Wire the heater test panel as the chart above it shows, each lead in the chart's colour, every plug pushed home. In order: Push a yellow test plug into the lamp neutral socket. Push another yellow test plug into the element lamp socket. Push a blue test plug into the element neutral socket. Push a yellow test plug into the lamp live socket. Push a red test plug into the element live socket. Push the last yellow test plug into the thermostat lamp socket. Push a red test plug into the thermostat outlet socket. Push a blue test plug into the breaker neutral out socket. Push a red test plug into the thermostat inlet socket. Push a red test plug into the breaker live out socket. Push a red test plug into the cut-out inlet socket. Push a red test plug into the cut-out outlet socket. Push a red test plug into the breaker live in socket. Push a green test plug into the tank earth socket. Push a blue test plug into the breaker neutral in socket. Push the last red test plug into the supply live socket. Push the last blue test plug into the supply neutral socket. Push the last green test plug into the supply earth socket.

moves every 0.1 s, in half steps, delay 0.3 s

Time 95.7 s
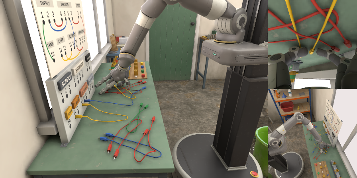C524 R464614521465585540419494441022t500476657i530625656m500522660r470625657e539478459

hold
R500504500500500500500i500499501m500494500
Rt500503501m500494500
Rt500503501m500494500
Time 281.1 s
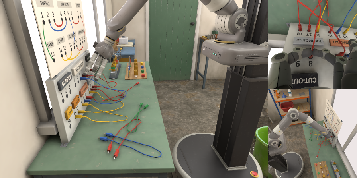C524 R440574488447584489509493401001t500486656i530614665m500511658r470613666e549453473

R530482507t500494502e522474507
R536468512t500499500e530466507
R539458518500504502500t500502500e540460506
R545454520502510504500
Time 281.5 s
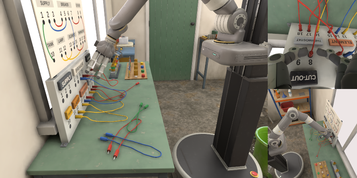C524 R443571489447584489509493401024t500474658i530625657m500522660r470624657e553449475

R553458516506518506500
R561464513509528512500
R560480505510530510500e556462490
R544494504508524506500e536488454
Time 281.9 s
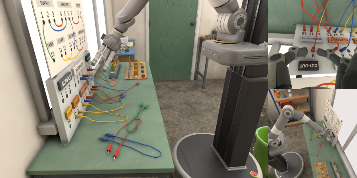C524 R453561493443582495502495400022t500476658i530625657m500522660r470625657e564439476

R526502499506516504500e521504431
R520502499506514504500e519508431
R522498501506514504500e521510439
R524498501506514504500e523512439
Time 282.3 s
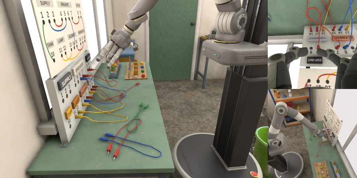C524 R463559494438578510484500401022t500476658i530625657m500522660r470625657e573434468

R520498499506514504500
R522496499506516504500
R536492510508528504500
R555488522510546504500
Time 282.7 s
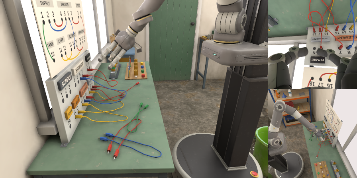C524 R468558494437576520474503404022t500476658i530625657m500522660r470625657e577437455

R560484537506556502500
R556484553498558500500
R551494570492560498500
R549506576490560496500e477494531
